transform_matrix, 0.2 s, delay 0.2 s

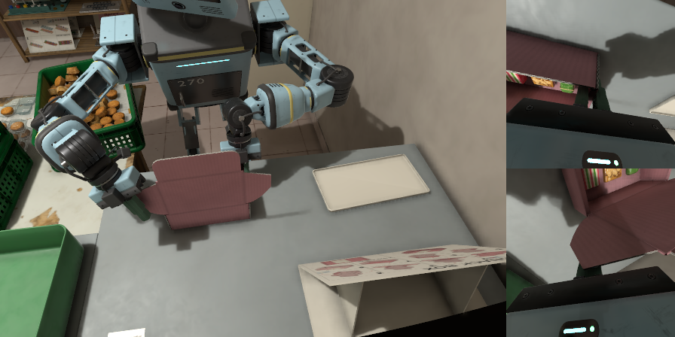R 659 -203 143, 28 38 -88, 4 91 41, 0. L 526 61 48, 34 -2 -94, 5 100 0, 9. Base. Camera 1128 -11 808, -64 11 -76, 20 98 -2
right matrix: -0.960 0.038 0.276 0.659 0.146 0.912 0.383 -0.203 -0.237 0.408 -0.882 0.143; gripper: 0.000
left matrix: -0.939 0.046 0.340 0.526 0.041 0.999 -0.020 0.061 -0.340 -0.005 -0.940 0.048; gripper: 0.009
base: 0.000 0.000 0.000

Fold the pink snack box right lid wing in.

right matrix: -0.970 -0.046 0.240 0.656 0.058 0.912 0.407 -0.160 -0.237 0.408 -0.881 0.142
left matrix: -0.940 -0.041 0.340 0.498 -0.039 0.999 0.011 0.089 -0.340 -0.003 -0.940 0.048; gripper: 0.000
